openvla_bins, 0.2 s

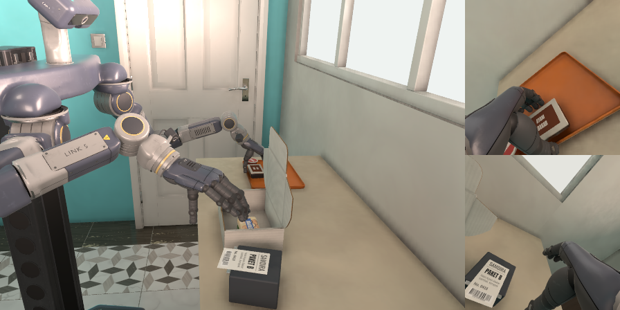R -29 122 710, 31 92 25, 91 -21 -36, 96, tips 15 -12 123, 21 106 124, 4 106 125, -13 107 122, -28 104 102. L 99 61 1447, -1 93 36, -99 3 -12, 74, tips 15 -2 125, 21 -91 125, 4 -91 125, -13 -92 122, -27 -93 108. Base. Camera 599, 2 -93 -36

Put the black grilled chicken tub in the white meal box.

128 128 128 128 128 128 255 128 128 128 128 128 128 128 128 128 128 128 128 128 128 128 128 128 128 128 128 128 197 128 128 128 128 128 128 128 128 128 128 128 128 128 128 128 128 128 128
